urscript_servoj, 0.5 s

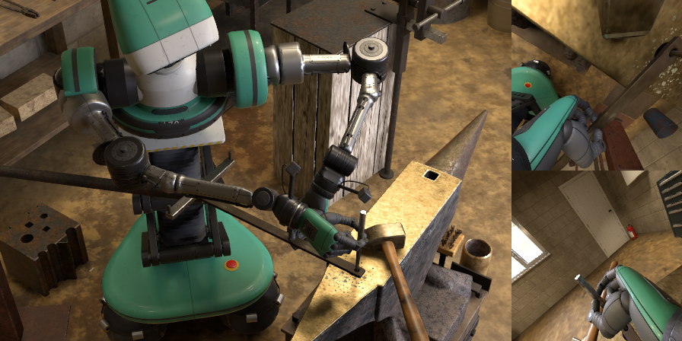R joints 100 -17 -84 48 -146 17 -56, 646 364 918, 1 96 -29, 100 0 3, 1, tips 18 34 106, 19 56 108, 6 45 62, -10 43 56, -22 41 51. L joints -21 94 29 120 113 -44 139, 528 224 799, 49 -85 -20, 11 -17 98, 0, tips 18 -34 107, 19 -54 108, 7 -45 63, -10 -43 56, -22 -42 51. Torso joints 104. Camera 1720 -30 2058, -75 12 -65, 17 99 -2
servoj([1.7495, -0.2901, -1.4734, 0.8349, -2.5483, 0.3037, -0.9821]) # right
rq_move(252) # right
set_thumb([0.018, 0.034, 0.106]) # right
set_index([0.019, 0.056, 0.108]) # right
set_middle([0.006, 0.045, 0.062]) # right
set_ring([-0.010, 0.043, 0.056]) # right
set_little([-0.022, 0.041, 0.051]) # right
servoj([-0.3722, 1.6352, 0.5044, 2.0962, 1.9713, -0.7644, 2.4316]) # left
rq_move(254) # left
set_thumb([0.018, -0.034, 0.107]) # left
set_index([0.019, -0.054, 0.108]) # left
set_middle([0.007, -0.045, 0.063]) # left
set_ring([-0.010, -0.043, 0.056]) # left
set_little([-0.022, -0.042, 0.051]) # left
set_torso([0.104])

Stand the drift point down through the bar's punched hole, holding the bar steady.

servoj([1.7173, -0.2925, -1.4658, 0.8271, -2.5903, 0.2919, -0.9737]) # right
rq_move(254) # right
set_thumb([0.018, 0.043, 0.102]) # right
set_index([0.020, 0.046, 0.102]) # right
set_ring([-0.011, 0.042, 0.056]) # right
set_little([-0.021, 0.041, 0.051]) # right
servoj([-0.3736, 1.6370, 0.5031, 2.0953, 1.9711, -0.7631, 2.4311]) # left
rq_move(255) # left
set_thumb([0.019, -0.039, 0.104]) # left
set_index([0.020, -0.050, 0.106]) # left
set_ring([-0.011, -0.042, 0.056]) # left
set_little([-0.021, -0.041, 0.052]) # left
